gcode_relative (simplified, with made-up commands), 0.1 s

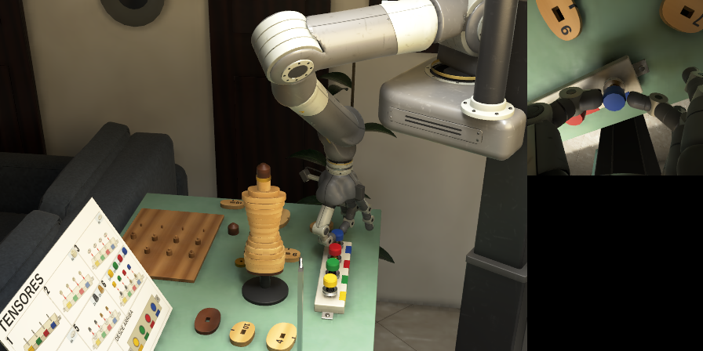R 298 66 55, 0 0 -100, 1 -100 0, 29, tips 0 -27 158, 30 96 176, 0 25 160, -30 98 175. Base. Camera -520 1336 981, 56 -69 -45, -78 -63 -1

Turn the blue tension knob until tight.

G91 G1 X0.0 Y0.0 Z0.0 A0.0 B0.0 C-0.7 S24.7
M100 (index) 0.0 13.6 -9.0
M100 (middle) 0.0 -2.4 -1.0
M100 (ring) 0.0 12.3 -8.4
